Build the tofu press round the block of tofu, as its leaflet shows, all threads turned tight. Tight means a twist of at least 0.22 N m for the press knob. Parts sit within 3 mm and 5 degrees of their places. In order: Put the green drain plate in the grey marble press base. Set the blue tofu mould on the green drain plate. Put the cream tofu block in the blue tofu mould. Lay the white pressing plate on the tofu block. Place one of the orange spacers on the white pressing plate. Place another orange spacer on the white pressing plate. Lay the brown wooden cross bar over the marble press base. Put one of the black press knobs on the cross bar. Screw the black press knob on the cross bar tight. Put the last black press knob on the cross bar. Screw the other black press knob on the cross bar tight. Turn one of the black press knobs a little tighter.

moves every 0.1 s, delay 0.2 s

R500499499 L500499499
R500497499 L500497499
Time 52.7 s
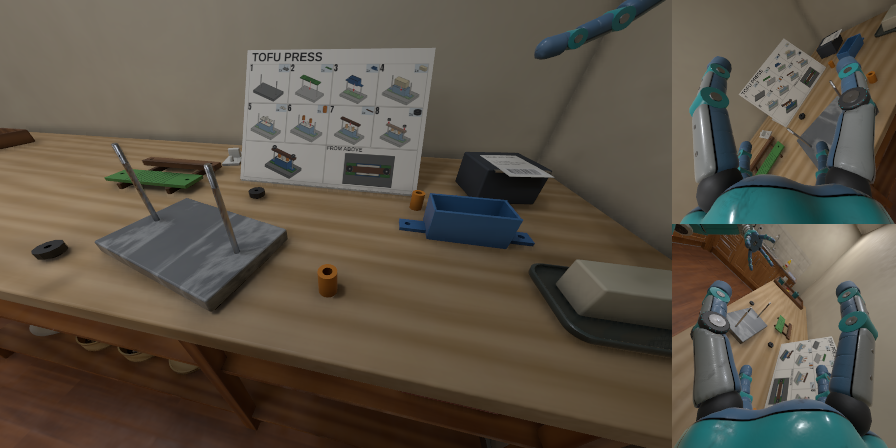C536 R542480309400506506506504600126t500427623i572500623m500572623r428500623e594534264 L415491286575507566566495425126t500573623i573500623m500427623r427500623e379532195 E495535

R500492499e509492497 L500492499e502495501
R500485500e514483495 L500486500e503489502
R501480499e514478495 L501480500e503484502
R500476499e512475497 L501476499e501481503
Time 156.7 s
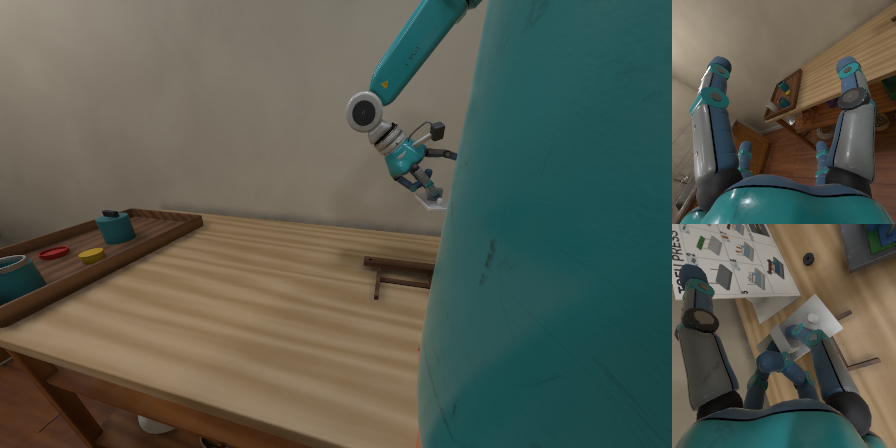C524 R550533365570571495429571504059t500411614i511500625m500483579r489500625e555440346 L402494190489507599599495512126t500573623i573500623m500427623r427500623e456539111 E440523

R501498499 B449498412
L501499500 B447498402
R501499500 B446499393
L500499500500501500500 B445499389
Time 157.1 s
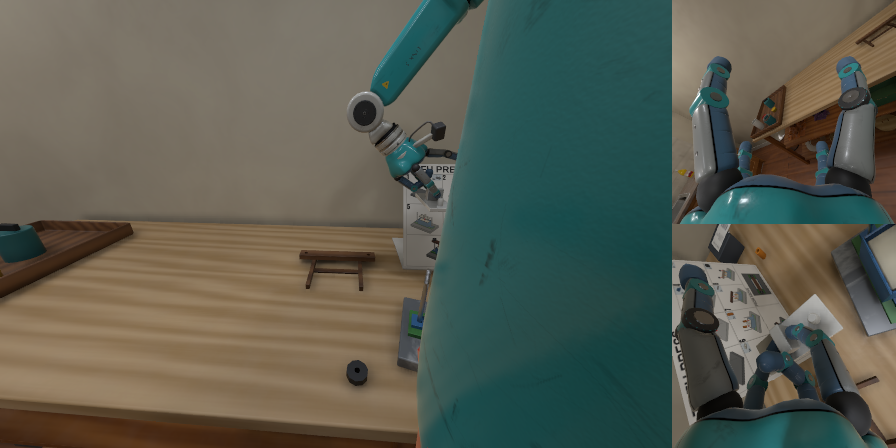C524 R550533365570571496429570504059t500411614i511500625m500483579r489500625e555440347 L402494190489507599599495512126t500573623i573500623m500427623r427500623e455539111 E440523

B446499390
B448498393
B450498394
B452499398
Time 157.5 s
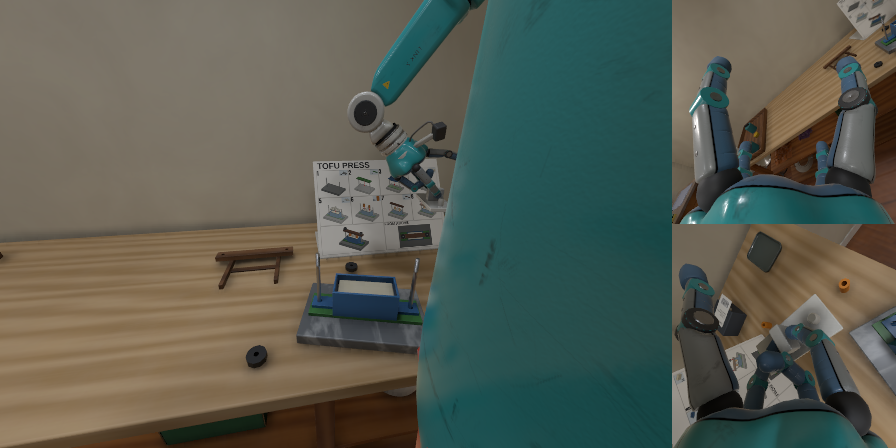C524 R550533365570571496429570504059t500411614i511500625m500483579r489500625e555440347 L402494190490507599599495511126t500573623i573500623m500427623r427500623e455539112 E440523

B456499405
B461498413
B466498421
R498500502 B471499431
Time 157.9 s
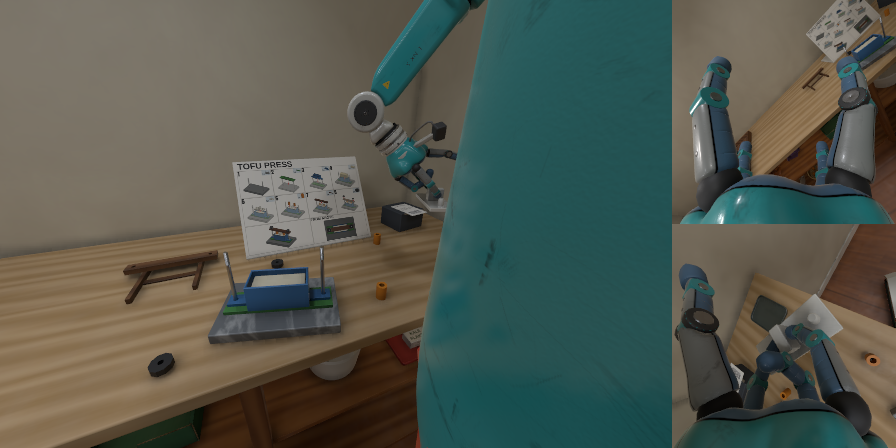C524 R550533365570571496429570504059t500411614i511500625m500483579r489500625e555440347 L402494190490507599599495511126t500573623i573500623m500427623r427500623e455539112 E440523

B477499442
R498497498 L499499497500499500500 B483498455
R498499501 L499499500 B491498470
R497500503
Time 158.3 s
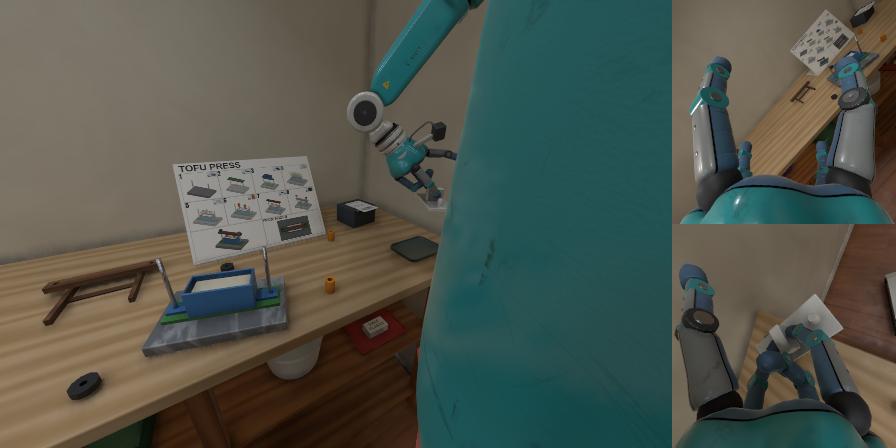C524 R550533365570571496429570504059t500411614i511500625m500483579r489500625e555440347 L402494190489507599599495511126t500573623i573500623m500427623r427500623e455539112 E440523

L498500500
L500500497
R502498498 L503498497
hold
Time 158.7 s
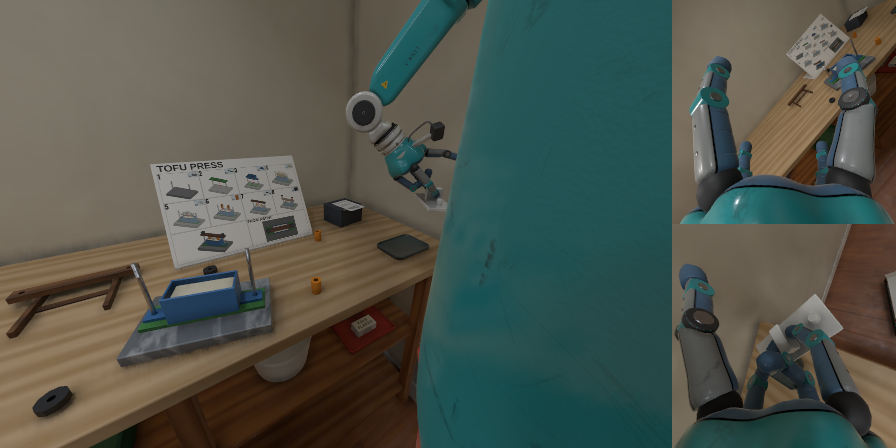C524 R550533365570571496429571504059t500411614i511500625m500483579r489500625e555440347 L402495190489507599599495512126t500573623i573500623m500427623r427500623e456539111 E440523

hold
hold
hold
hold
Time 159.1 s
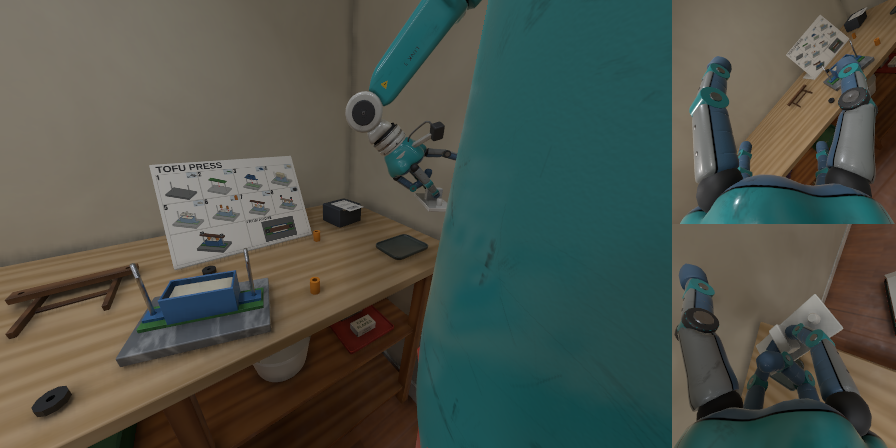C524 R550533365570571496429571504059t500411614i511500625m500483579r489500625e555440347 L402494190489507599599495512126t500573623i573500623m500427623r427500623e456539111 E440523

B500500500
E512501
E539502
E570502
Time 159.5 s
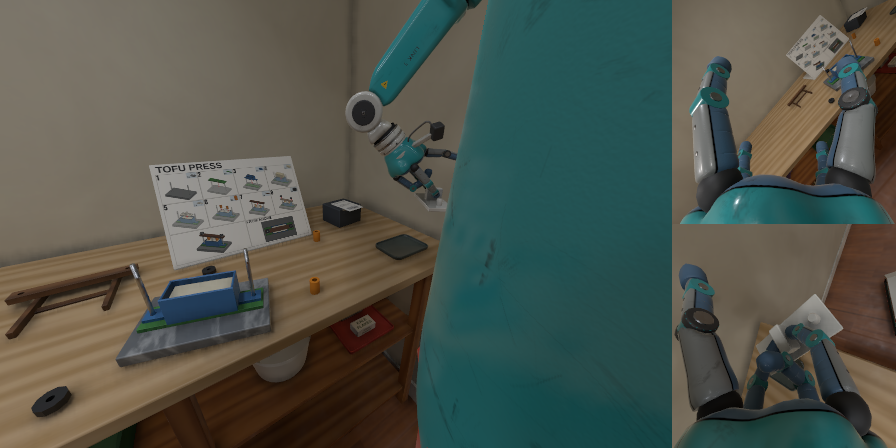C524 R551533365570571495429571505059t500411614i511500625m500483579r489500625e556440346 L402494191490507599599495511126t500573623i573500623m500427623r427500623e454539112 E441523

E592502
E594502
E574502
hold
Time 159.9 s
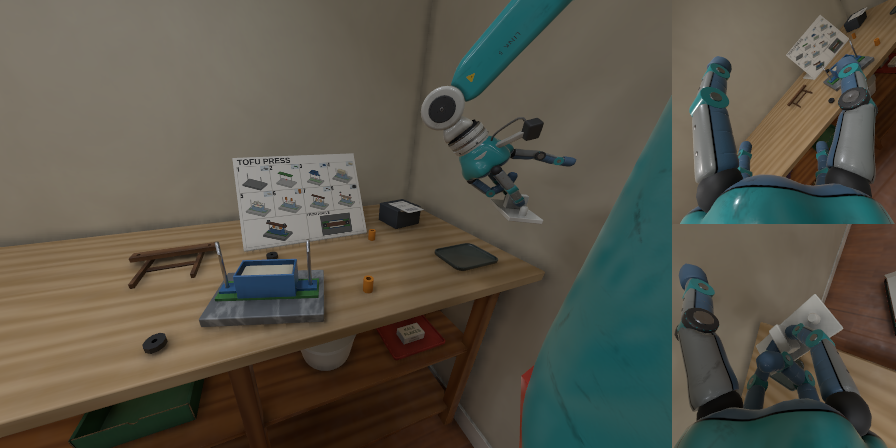C524 R600533335563571469436570531059t500411614i511500625m500483579r489500625e597440316 L396494230528507596596495473126t500573623i573500623m500427623r427500623e415538137 E463524

hold
hold
hold
hold
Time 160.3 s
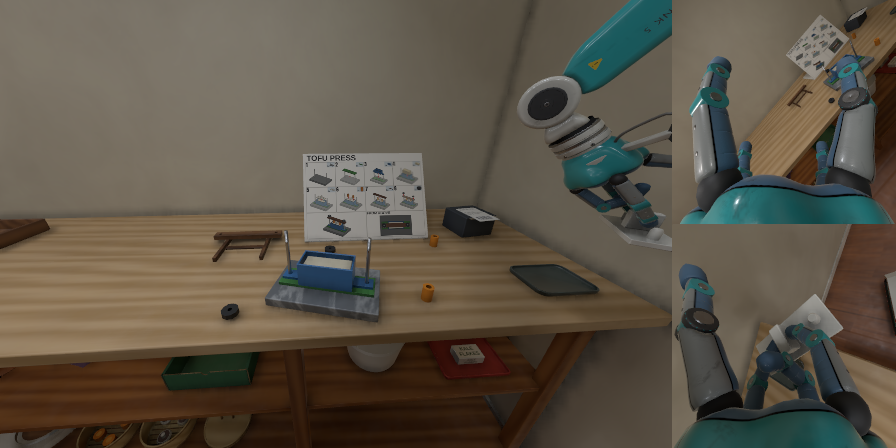C525 R610533324560571463440570537059t500411614i511500625m500483579r489500625e606440305 L397494240537507592593495463126t500573623i573500623m500427623r427500623e406538146 E469524

hold
hold
R507502504500494500500
R515507508500487500500
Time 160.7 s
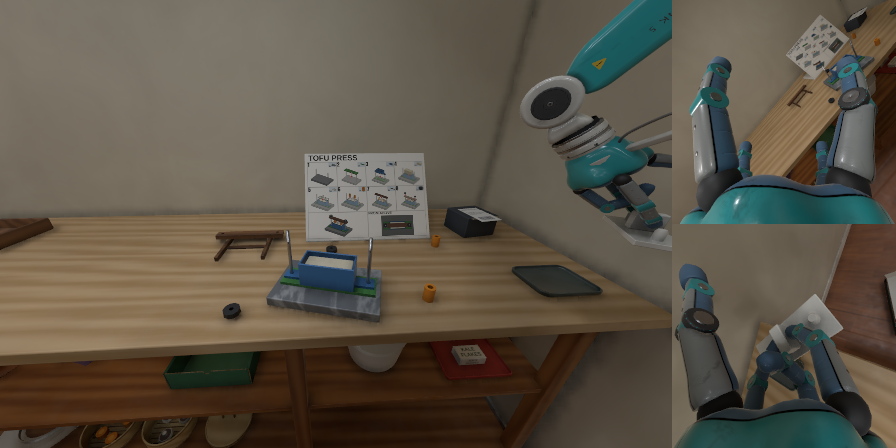C525 R610533324560571462440570537059t500411614i511500625m500483579r489500625e606440305 L397494241538507592593495463126t500573623i573500623m500427623r427500623e406538146 E469524

R521511512500481500500
R526513515500476500500
R528513517500472500500
R527513517500471499500
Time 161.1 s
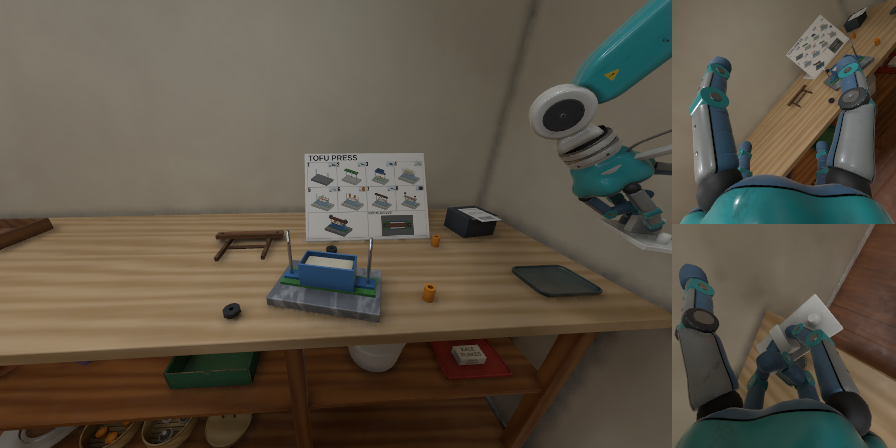C525 R619537330567571480432570520059t500411614i511500625m500483579r489500625e608441305 L397494241538507592593495463126t500573623i573500623m500427623r427500623e406538146 E469524

R525513517501471499500
R523511517501471500500
R519510516500471500500e506499494
R516509515500471499500e502498497
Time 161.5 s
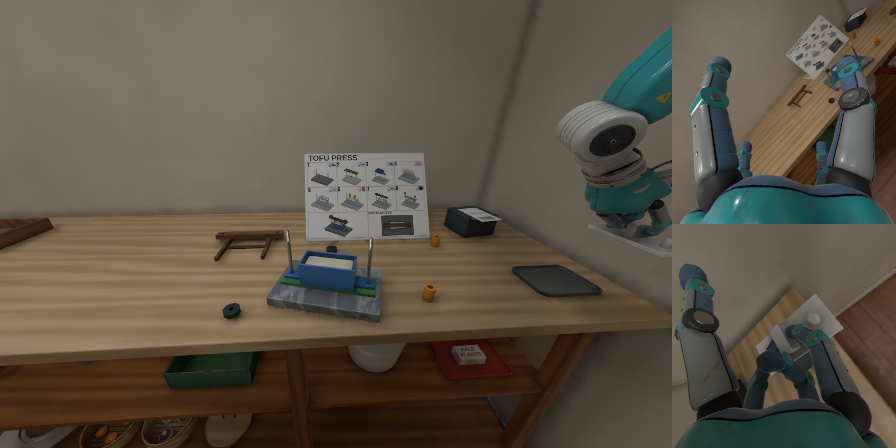C525 R630544338570571511430570488059t500411614i511500625m500483579r489500625e613442302 L397494241538507592593495463126t500573623i573500623m500427623r427500623e406538146 E469524

R511507515500471499500e502498497
R506504516501471500500e507499494
R500502514501471500500e513501489
R493500513500473500500e514502488
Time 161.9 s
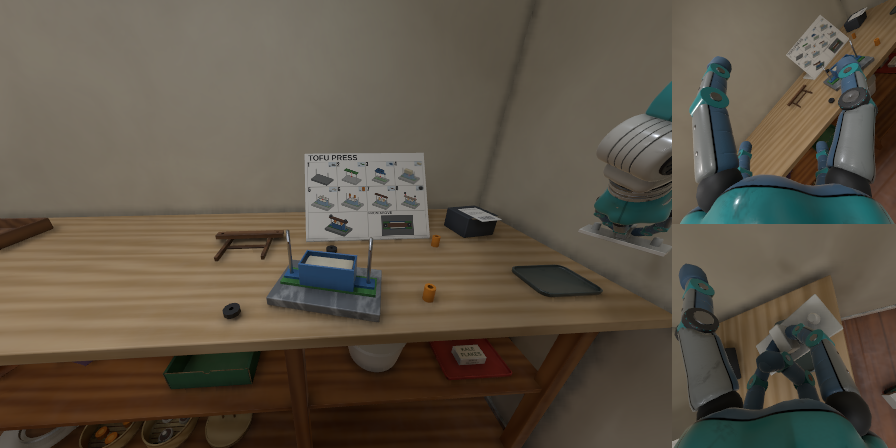C525 R635548346556571542444570457059t500411614i511500625m500483579r489500625e614442300 L397494241538507592593495463126t500573623i573500623m500427623r427500623e406538146 E469524

R490498509500481500500e509501491
R490496505501489500500e504499495
R490496503501492500500e502499497
R491496503500493499500e502499498
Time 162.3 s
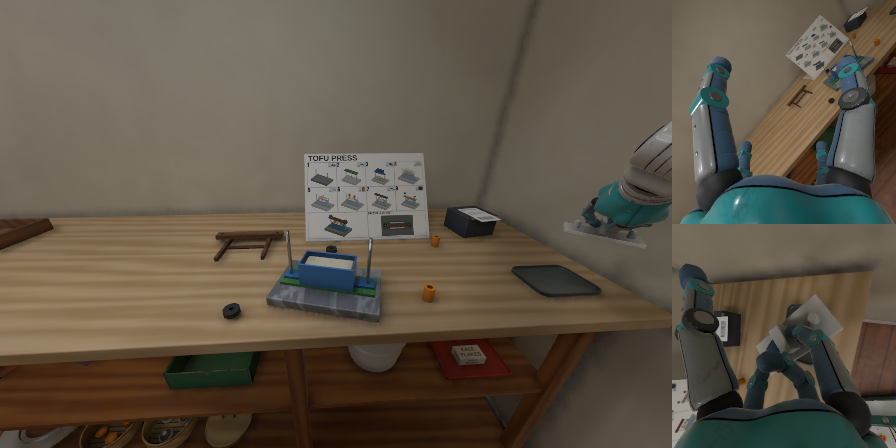C525 R631547350544571555456570444059t500411614i511500625m500483579r489500625e618442296 L397494241538507592593495463126t500573623i573500623m500427623r427500623e406538146 E469524

R491496503500494500500e501499498
R491496503500494500500e502500497
R492495502500494500500e509502491
R490495502500493500500e515506487
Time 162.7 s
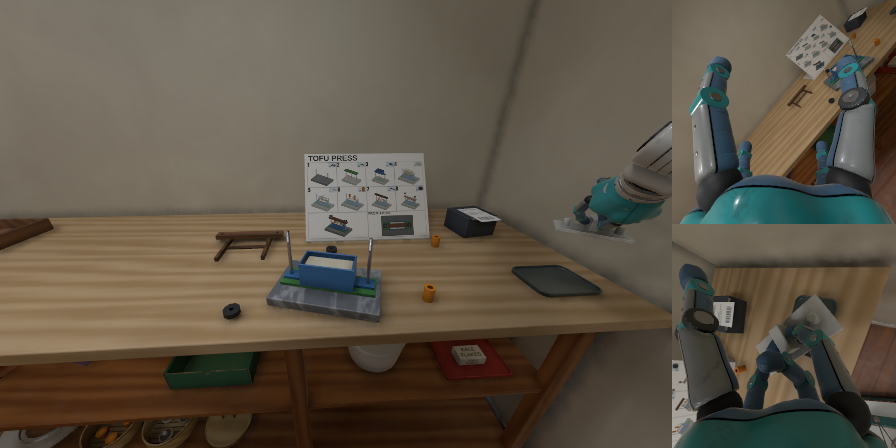C525 R627546352538571559462570440059t500411614i511500625m500483579r489500625e619441295 L397494241538507592593495463126t500573623i573500623m500427623r427500623e406538146 E469524

R475492504500490500500e511505490
R459488505500487500500
R451484505500487500500
R450483504500489500500
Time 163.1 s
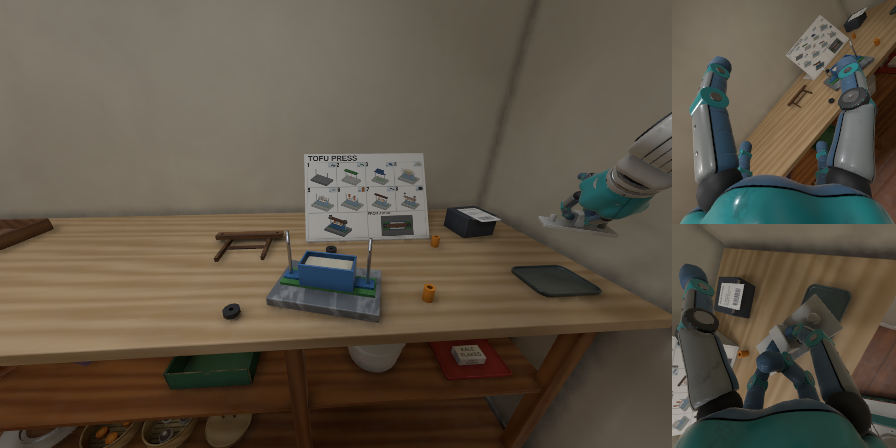C525 R615543353529571564471570435059t500411614i511500625m500483579r489500625e623442291 L397494241538507592593495463126t500573623i573500623m500427623r427500623e406538146 E469524

R450484502500492500500
R450485501501493500500
R450486500500494500500
R449486500500495500500
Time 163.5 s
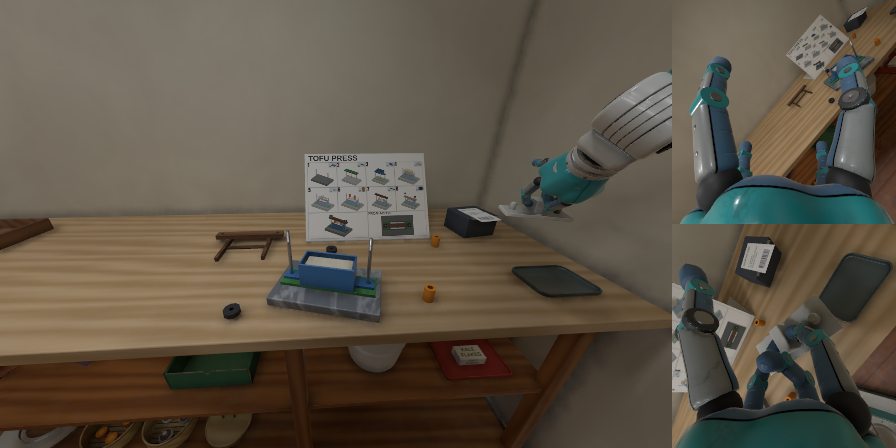C525 R593537355520571568481571432059t500411614i511500625m500483579r489500625e624445293 L397494241538507592593495463126t500573623i573500623m500427623r427500623e406538146 E469524

R449486500500496500500
R450487500500497501500
R450489499500498501500
R450490499500498500500
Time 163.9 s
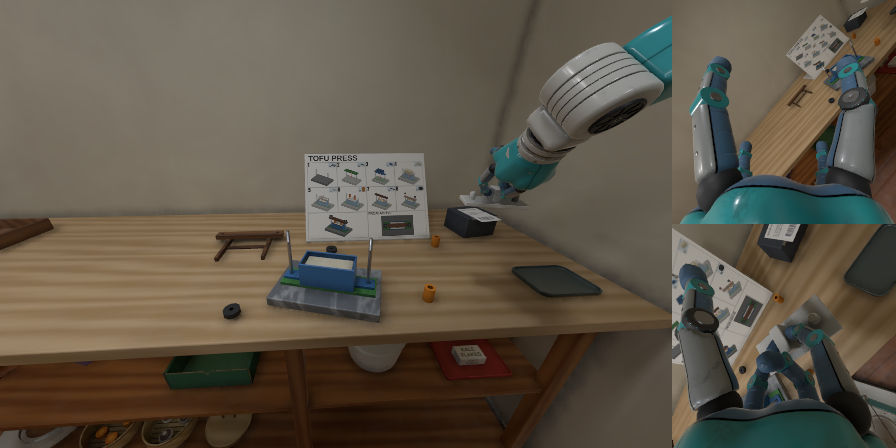C525 R570531355515571569485570431059t500411614i511500625m500483579r489500625e626464300 L397494241538507592593495463126t500573623i573500623m500427623r427500623e406538146 E469524

R449490499500498500500
R448491499
R447493498500499500500e449530535
R447495497e448511533
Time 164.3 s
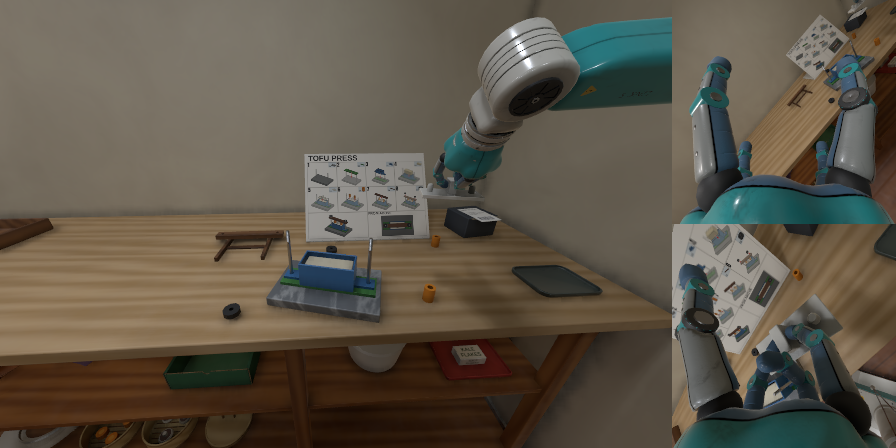C525 R544527354513571569487570430059t500411614i511500625m500483579r489500625e613489314 L397494241537507592593495463126t500573623i573500623m500427623r427500623e406538146 E469524

R448497497e446499530
R447499497e445494526
R448503498e446490521
R448507498e445488516
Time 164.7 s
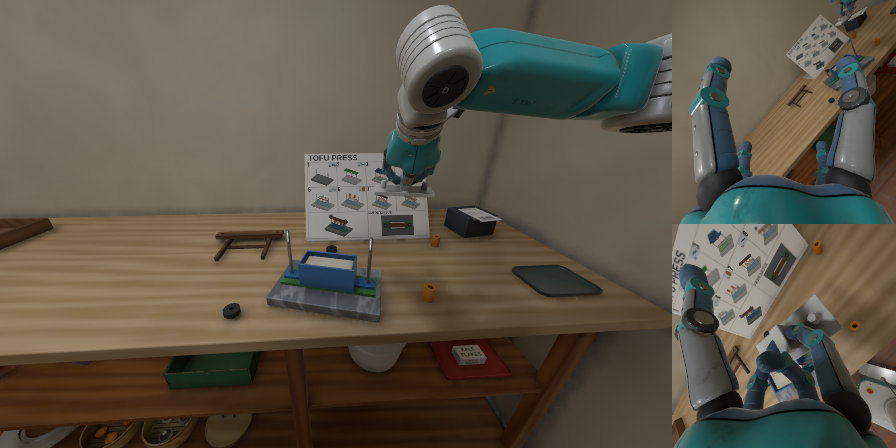C525 R524526353513571569488570430059t500411614i511500625m500483579r489500625e589490327 L397494241537507592593495463126t500573623i573500623m500427623r427500623e406538146 E469524

R451515497e447489511
R454522497500501501500e448492506
R462531497e454495502
R470538497e460498499
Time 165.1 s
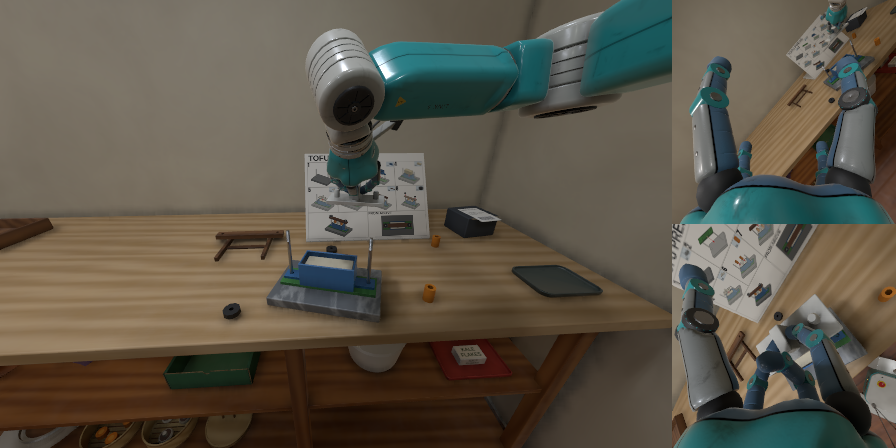C525 R502534352514571569487571430059t500411614i511500625m500483579r489500625e565486332 L397494241537507592593495463126t500573623i573500623m500427623r427500623e406538146 E469524

R482542499e470505497
R492542499500500501500e483514496
R498533499
R501521499500500500500
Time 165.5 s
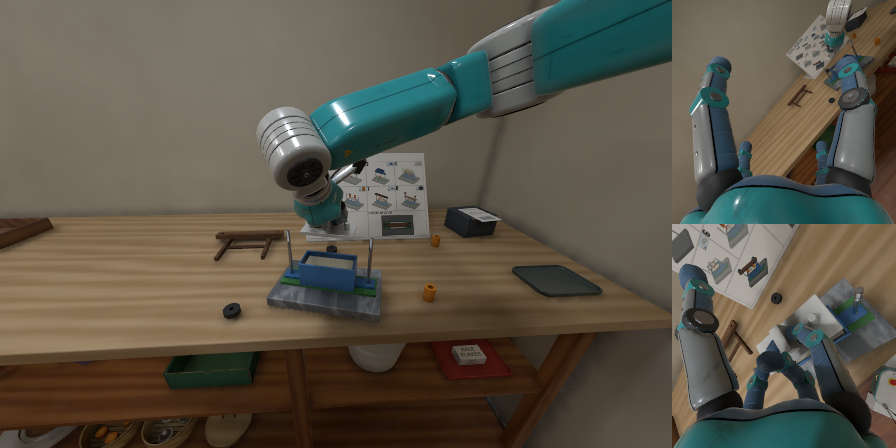C525 R493552351514571569486571430059t500411614i511500625m500483579r489500625e552488331 L397494241538507592593495463126t500573623i573500623m500427623r427500623e406538146 E469524

R501513499
R501509499
R500504500
hold
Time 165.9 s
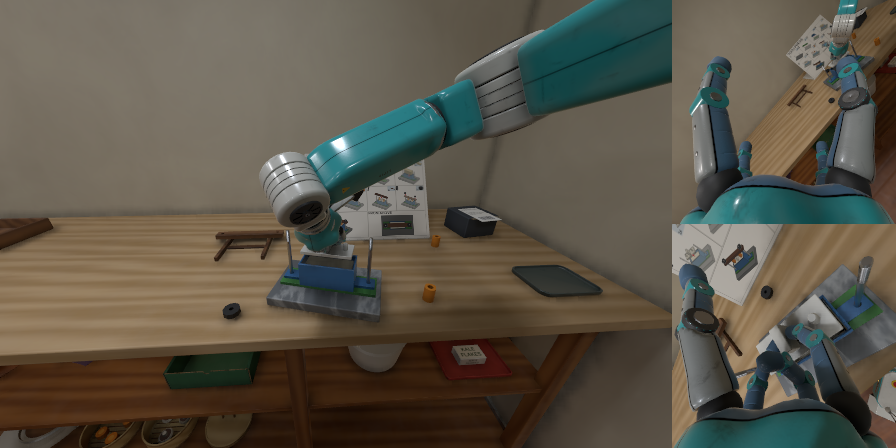C525 R493559351514571569486571430059t500411614i511500625m500483579r489500625e551492330 L397494241538507592593495463126t500573623i573500623m500427623r427500623e406538146 E469524

hold
hold
R501498499
hold
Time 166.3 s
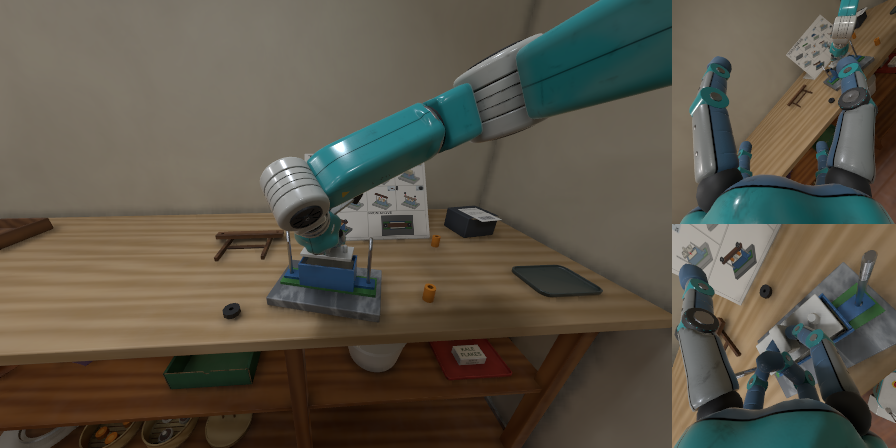C525 R493560351514571569486571430059t500411614i511500625m500483579r489500625e551493330 L397494241538507592593495463126t500573623i573500623m500427623r427500623e406538146 E469524

hold
hold
R501502499
R502505499
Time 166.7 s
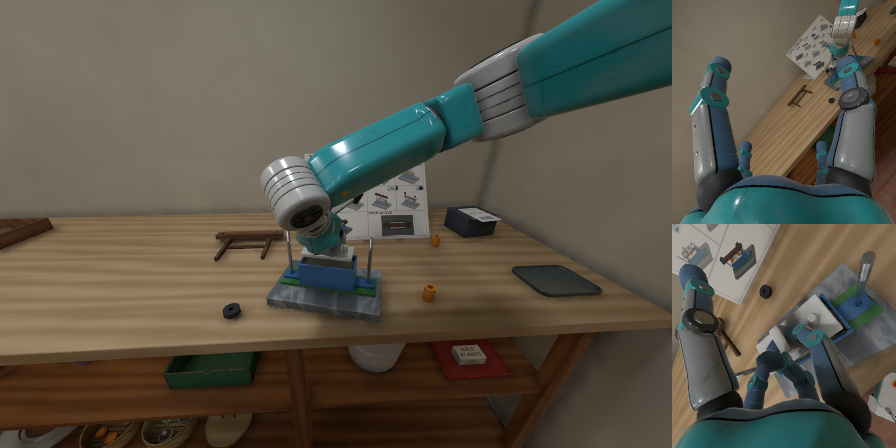C525 R493560351514571569487571430059t500411614i511500625m500483579r489500625e551493330 L397494241538507592593495463126t500573623i573500623m500427623r427500623e406538146 E469524

R502507499
R501506499499499501500
R500505499
R500505499
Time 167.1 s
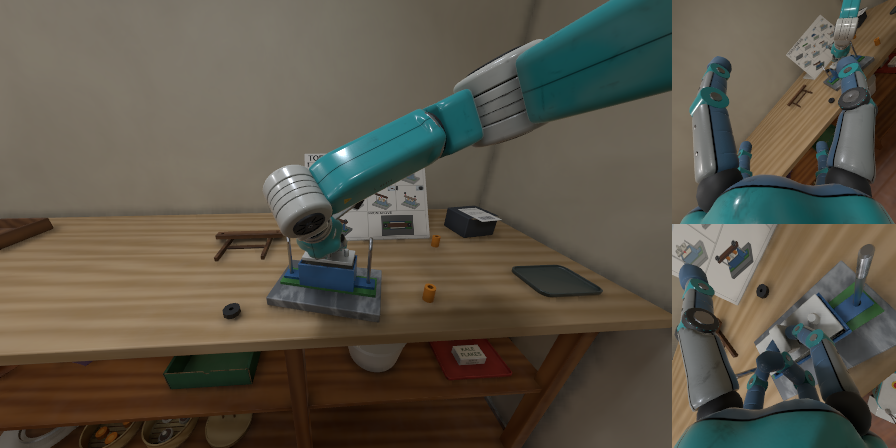C525 R494563351513571569487570430059t500411614i511500625m500483579r489500625e551494330 L397494241538507592593495463126t500573623i573500623m500427623r427500623e406538146 E469524

R500505500
R500504501
R500502500
hold
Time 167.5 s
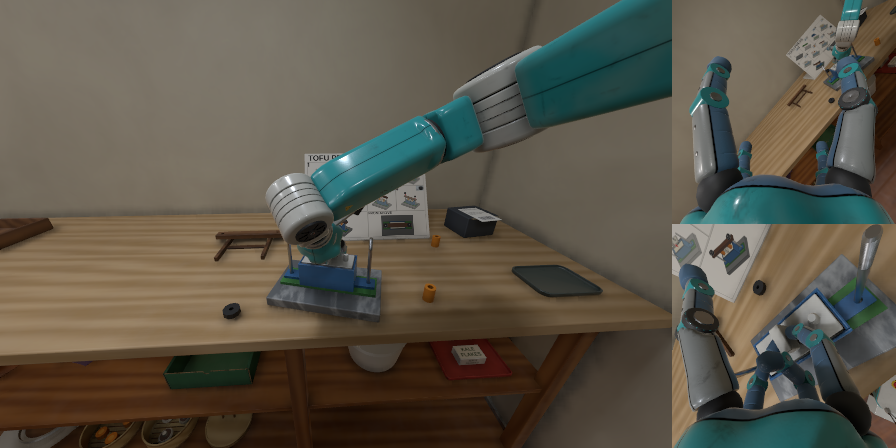C525 R494566351513572569487570430059t500411614i511500625m500483579r489500625e551496329 L397494241538507592593495463126t500573623i573500623m500427623r427500623e406538146 E469524

hold
Ri504500500r496500500
Ri509500500r491500500
Ri509500500r491500500
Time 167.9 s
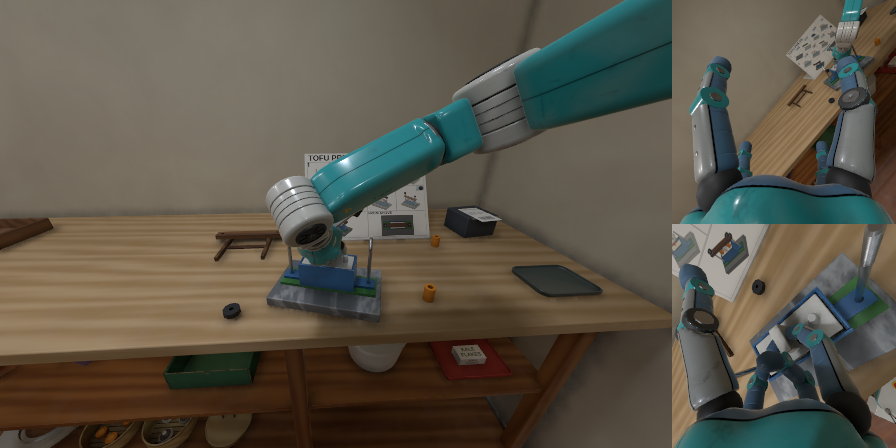C525 R494566351513572569487570430059t500411614i512500625m500483579r488500625e551496329 L397494241538507592593495463126t500573623i573500623m500427623r427500623e406538146 E469524

Ri509500500r491500500
Ri503500499r495500499
Rr498500499
Ri499500499r500500499
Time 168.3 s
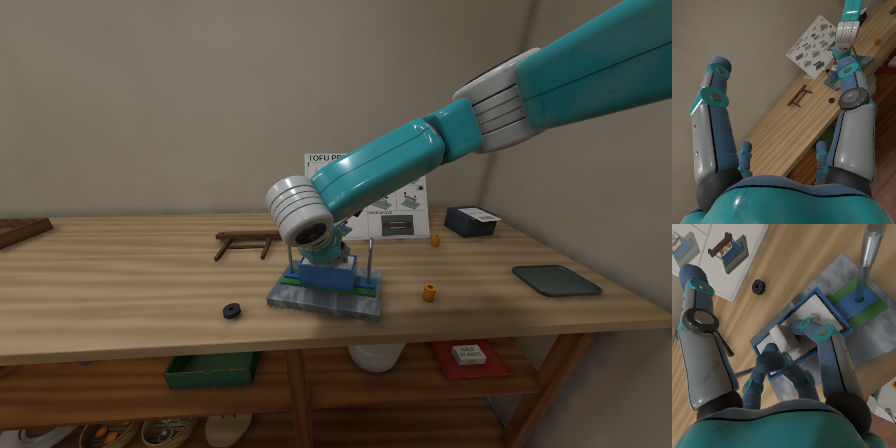C525 R494566351513572569487570430059t500411614i521500625m500483579r479500625e551496329 L397494241538507592593495463126t500573623i573500623m500427623r427500623e406538146 E469524

hold
hold
R501486500
R502475497
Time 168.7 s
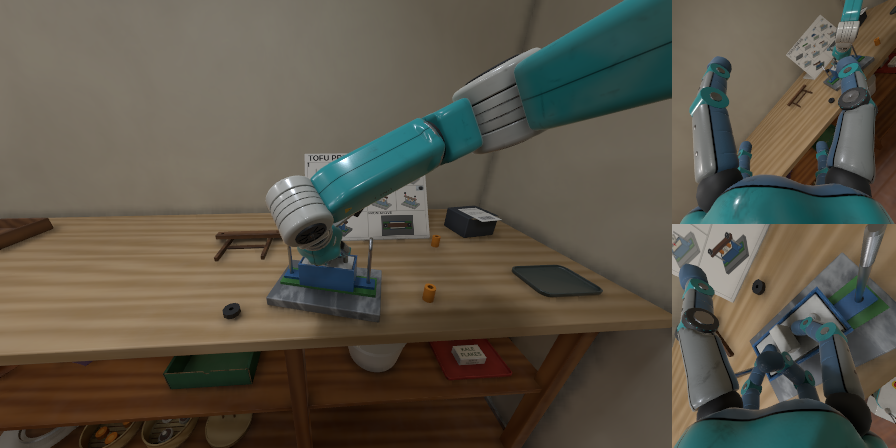C525 R494566351513572569487570430059t500411614i520500624m500483579r479500624e551496329 L397494241538507592593495463126t500573623i573500623m500427623r427500623e406538146 E469524

R511476485501502500500e506486504
R521485472501503499500e506485504
R530496468501504499500e504486503
R536505470502505499500e506493502
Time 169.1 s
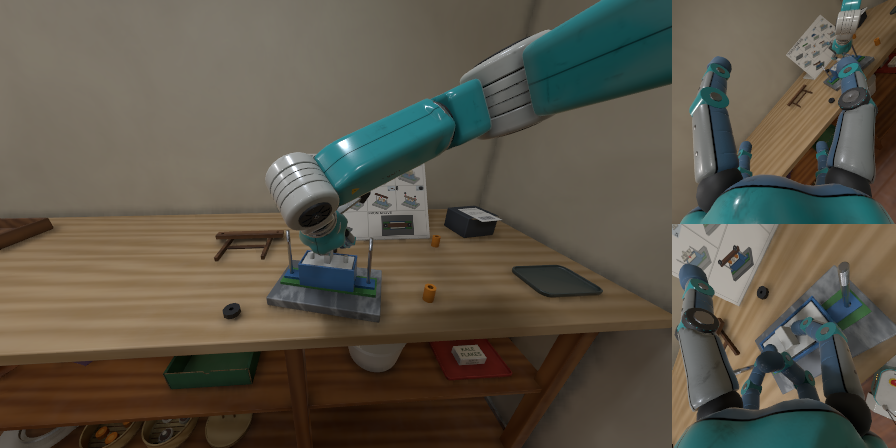C525 R499557345514571569485570430059t500411614i520500624m500483579r479500624e553490331 L397494241538507592593495463126t500573623i573500623m500427623r427500623e406538146 E469524

R541510475502506499500e513502501
R544513481502506499500
R545515490502506499500
R546516497502506499500
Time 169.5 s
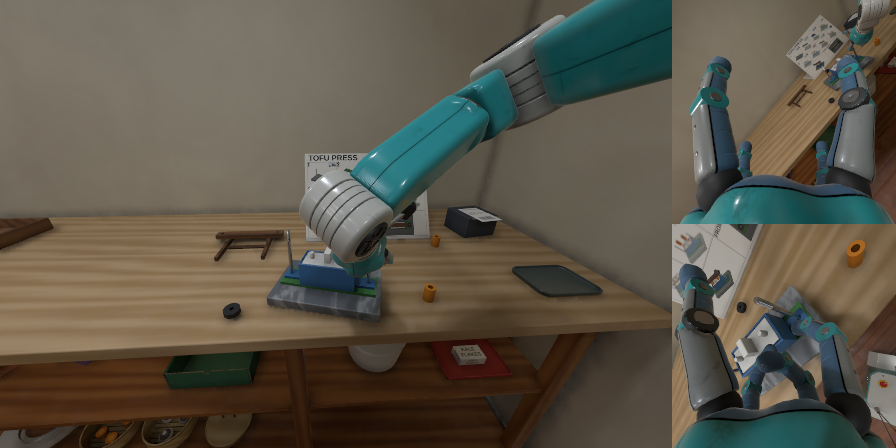C525 R516561334521569569481573434059t500411614i520500624m500483579r479500624e559490332 L397494241538507592593495463126t500573623i573500623m500427623r427500623e406538146 E469524

R545517505502506499500
R544517512502506499500
R541515518502505499500e529497497
R537513521501504499500e525493497
